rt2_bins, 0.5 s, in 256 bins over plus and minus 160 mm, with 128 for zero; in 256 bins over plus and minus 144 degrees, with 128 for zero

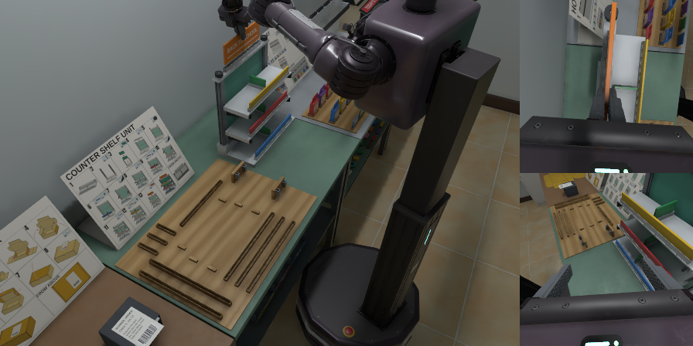R 417 -186 313, 11 84 -54, 99 -14 0, 110. L 677 10 439, 9 -33 -94, -97 -24 -1, 5. Base. Camera -381 1006 1137, 50 -52 -69, -72 -70 0

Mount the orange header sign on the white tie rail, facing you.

0 128 128 128 128 128 128 0 128 128 124 128 128 128 255 128 128 128
